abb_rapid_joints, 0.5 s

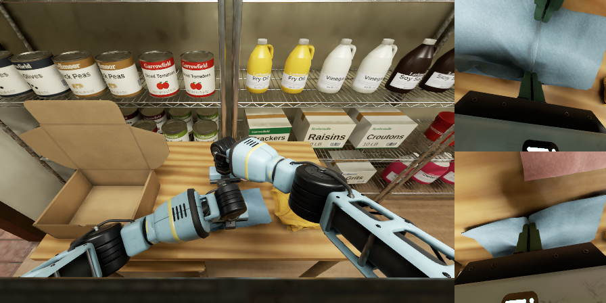R joints 76 -6 -85 39 -103 85 40, 493 9 833, -21 -1 -98, 8 -100 -1, 2. L joints 50 10 -71 97 29 -97 77, 384 -5 833, 21 1 -98, 8 -100 0, 2. Torso joints 509. Base. Head 0 44. Camera 106 0 1438, 72 0 -69, 0 -100 0
T_ROB_R: MoveAbsJ [75.7,-6.5,-85.4,38.6,-102.5,84.8,40.5], vmax, fine, tool0;
T_ROB_R: g_MoveTo 2.3;
T_ROB_L: MoveAbsJ [49.9,9.9,-71.0,96.9,29.4,-97.3,76.7], vmax, fine, tool0;
T_ROB_L: g_MoveTo 2.0;
Set_torso [509.3];
Set_base [0.0,0.0,0.0];
Set_head [0.1,44.0];

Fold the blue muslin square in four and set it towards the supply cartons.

T_ROB_R: MoveAbsJ [80.2,-2.3,-83.4,48.4,-100.2,90.7,48.1], vmax, fine, tool0;
T_ROB_R: g_MoveTo 4.3;
T_ROB_L: MoveAbsJ [53.7,9.7,-67.4,102.3,34.2,-104.9,74.5], vmax, fine, tool0;
T_ROB_L: g_MoveTo 2.7;
Set_head [0.1,43.9];
